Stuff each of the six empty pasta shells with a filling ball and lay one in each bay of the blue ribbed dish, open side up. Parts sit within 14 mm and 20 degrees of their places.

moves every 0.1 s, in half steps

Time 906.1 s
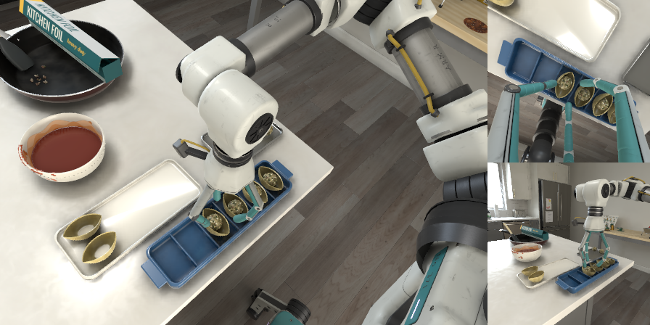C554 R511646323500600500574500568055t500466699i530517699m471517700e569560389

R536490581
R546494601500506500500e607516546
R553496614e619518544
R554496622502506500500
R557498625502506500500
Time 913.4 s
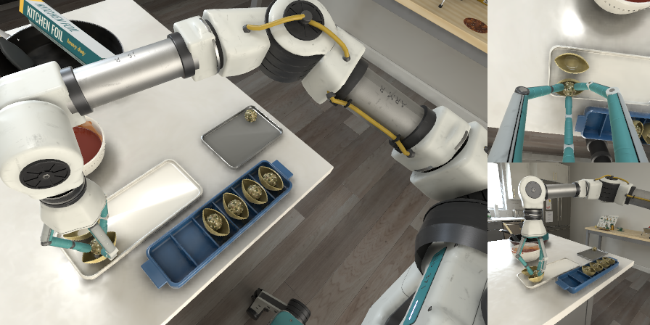C554 R455650304500600500593500537023t500482699i517509699m485509700e529568353

Rt500498500i501501500m499500500
Rt500498500i502501500m498501500
Rt500493500i506504500m493504500
Rt500488500i510506500m489507500
Rt500484500i513508500m486509500
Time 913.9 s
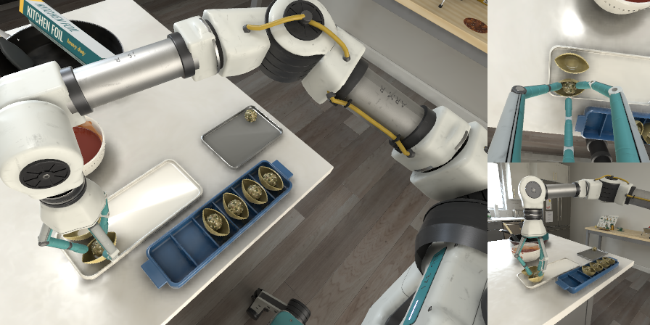C554 R455650304500600500593500537034t500477699i521512699m480511700e529568353

hold
Ri505503500
hold
hold
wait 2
R496514499t500504500i496498500m505497500
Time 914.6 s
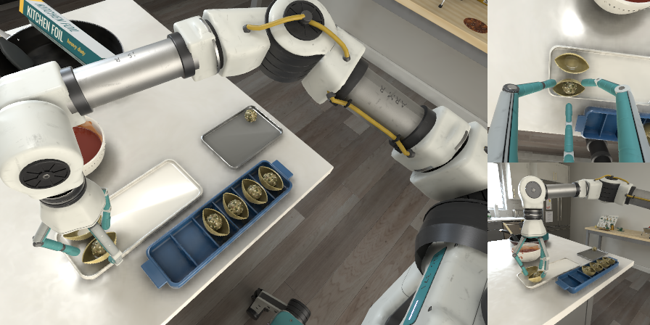C554 R455650304500600500593500537061t500463699i532518699m468519700e529568353

R492526502500498500500
R492526502t500505500i496498500
Rt500504500i496498500m505497500
Rt500504500i496497500m505497500
Rt500504500i496497500m505497500
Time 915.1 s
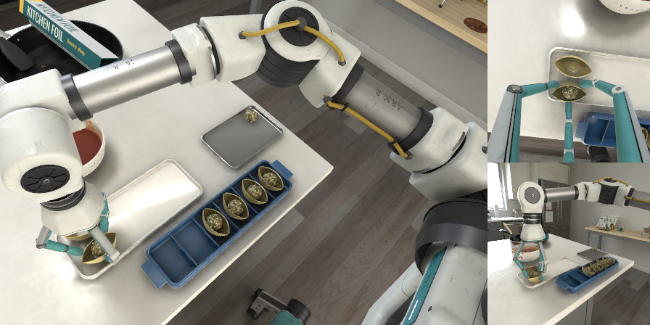C554 R454654305500600500592500538047t500470699i527515700m475515700e528570353

Rt500504500i500501500m500500499
Rt500503499i495498498m506497498
R500494498t500505499i491495498m510494497
R502488498500502500500
R501472496500508502500
R501458496500516502500t500505499i492497498m509495498
R507448497500528500500i492498498
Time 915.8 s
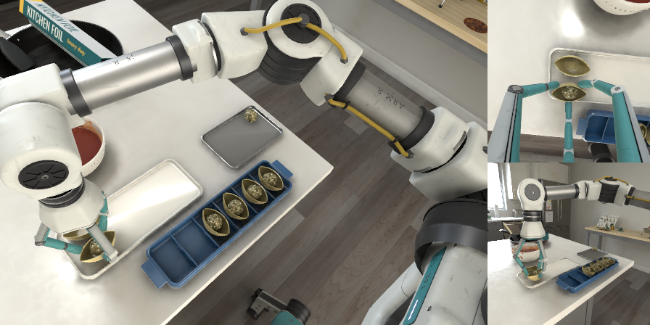C554 R454651305500600500594500535045t500471699i526514699m475514699e529568353

R514446499500538500500
R527454503500546500500
R537464503500550500500
R550478505500552500500
R556488505500552498500
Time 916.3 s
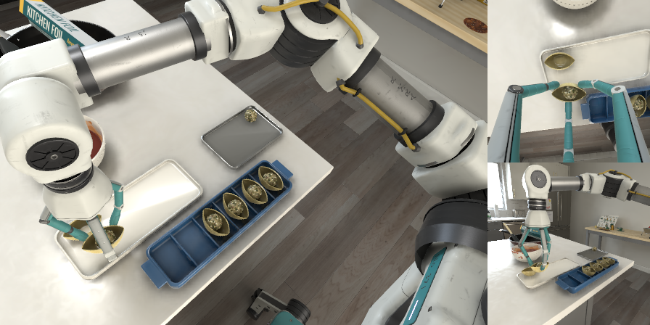C554 R459642305499600500600501504045t500471699i525514699m475514700e533562356

R558496507500550498500
R560498505500550498500
R560498505500550500500
R560498505500550500500
R560498507500550498500e536472526
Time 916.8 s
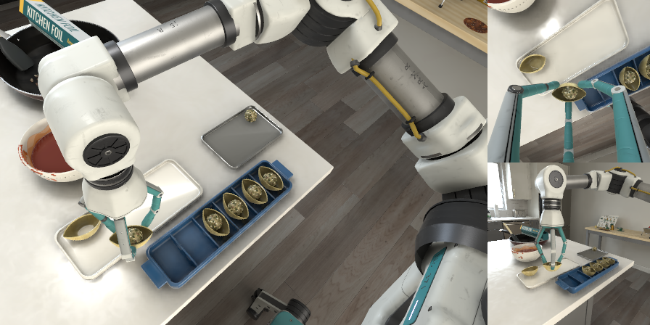C554 R472642307499600500595501469045t500471699i525514699m475514700e540557363

R560498507500552498500
R560498507500552498500
R560498505500550500500
R560498505500550500500
R560498505500550500500
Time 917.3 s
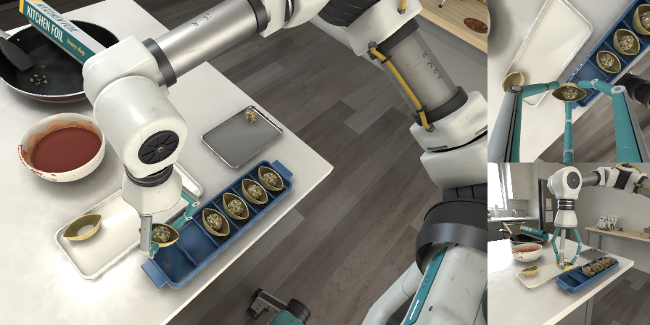C554 R484642309499600500578500437045t500471699i525514699m475514700e548550368

R560500505500550498500
R558502505500550498500m510496498
R554506506500552498500
R550508505500550498500
R539510503500546498500
